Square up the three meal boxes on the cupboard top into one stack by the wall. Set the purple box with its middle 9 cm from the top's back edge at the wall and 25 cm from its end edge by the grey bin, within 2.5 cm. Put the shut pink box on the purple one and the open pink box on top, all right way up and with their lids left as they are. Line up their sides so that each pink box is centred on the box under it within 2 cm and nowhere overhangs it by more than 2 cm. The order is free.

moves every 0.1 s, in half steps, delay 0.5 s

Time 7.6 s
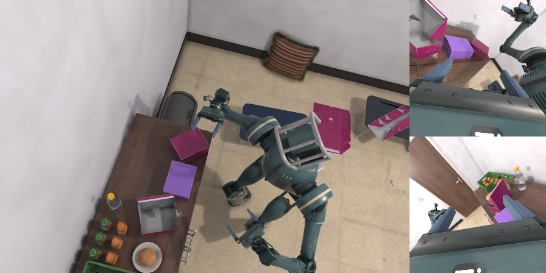C563 R526849427457519412422541547110e556910497 L571881334450531581574467559110e658911285

hold
R496512486502500494500
R489530466507502482500
R484544446511504473500
R483550438512504469500
R483556435512506469500
R485562436514508470500
R491568441515512471500e489438514
R496572451517518475500e481450498
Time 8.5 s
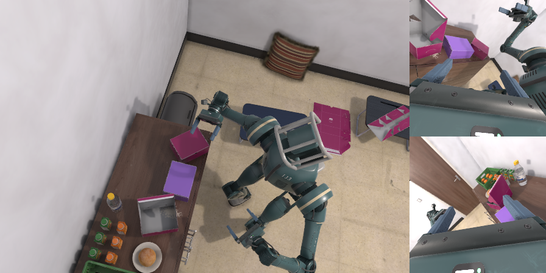C563 R524855420458528414427547550110e556907499 L571881334450531581574467559110e658911285

R503574461518524481500e472478475
R507574469520528485500e465502461
R512574476519528489500
R515572481519530492500
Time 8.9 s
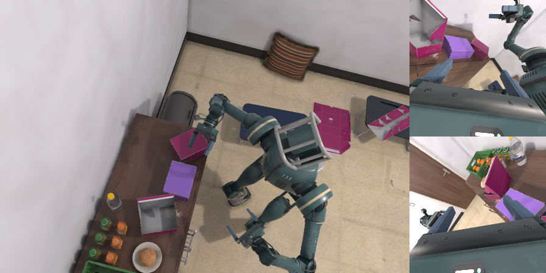C563 R521868407461546420443556560110e554895504 L571881334450531580574467559110e658911285

R516570487518530494500
R517570488518530494500
R517568488519528495500
R518568487519530495500e471516431
